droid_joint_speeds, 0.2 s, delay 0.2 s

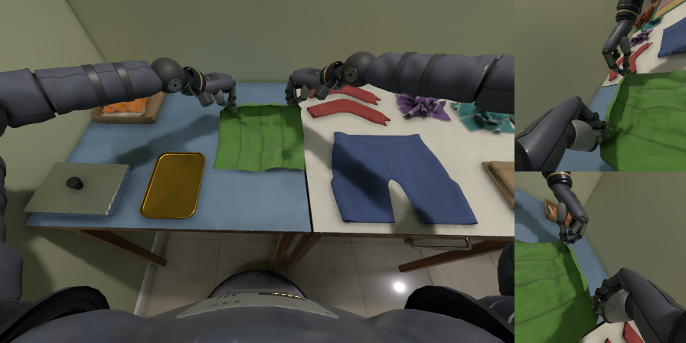R joints 97 38 -115 84 103 -19 -5, 663 -112 81, 18 18 -97, 68 68 25, 0, tips 17 41 124, 23 53 124, 6 46 125, -10 43 56, -22 42 51. L joints 91 38 -105 88 83 -24 10, 646 81 78, 18 -18 -97, -68 69 -26, 0, tips 15 -42 124, 23 -46 124, 2 -47 125, -10 -43 56, -22 -42 51. Torso joints 619. Base. Head 0 57. Camera 121 0 517, 54 0 -84, 0 -100 0

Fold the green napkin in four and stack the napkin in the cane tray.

[-0.01, 0.00, 0.01, -0.02, 0.01, -0.01, -0.02, 1.00, 0.000, 0.000, 0.000, 0.000, 0.000, 0.000, 0.000, 0.000, 0.000, 0.000, 0.000, 0.000, 0.000, 0.000, 0.000, 0.00, -0.01, 0.00, -0.01, 0.00, 0.00, 0.00, 1.00, 0.000, 0.000, 0.000, 0.000, 0.000, 0.000, 0.000, 0.000, 0.000, 0.000, 0.000, 0.000, 0.000, 0.000, 0.000, 0.000, 0.000, 0.000, 0.00, 0.00, 0.00]
